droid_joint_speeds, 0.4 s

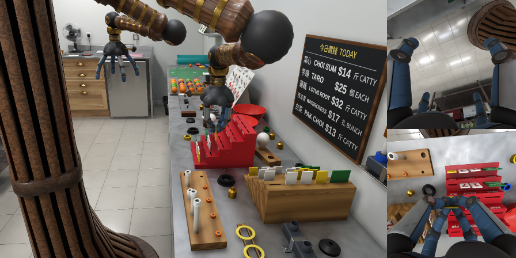R joints 55 69 -117 121 57 -80 57, 497 -182 179, 1 0 -100, 96 29 1, 6, tips 0 -12 178, 11 -1 178, -1 13 177, -13 1 178. L joints -23 63 109 139 -58 -98 -28, 299 503 278, 0 0 -100, 0 -100 0, 195, tips 0 110 179, 110 0 179, 0 -110 179, -110 0 179. Torso joints 620. Base. Camera -86 -1006 602, 46 79 -39, 87 -50 2

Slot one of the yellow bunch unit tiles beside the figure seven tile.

[-0.05, -0.06, -0.10, -0.05, -0.11, 0.05, -0.08, 1.00, 0.000, 0.000, 0.000, 0.000, 0.000, 0.000, 0.000, 0.000, 0.000, -0.001, -0.003, 0.000, 0.00, 0.00, 0.00, 0.00, 0.00, 0.00, 0.00, 0.00, 0.000, 0.000, 0.000, 0.000, 0.000, 0.000, 0.000, 0.000, 0.000, 0.000, 0.000, 0.000, 0.000, 0.000, 0.000, 0.000]
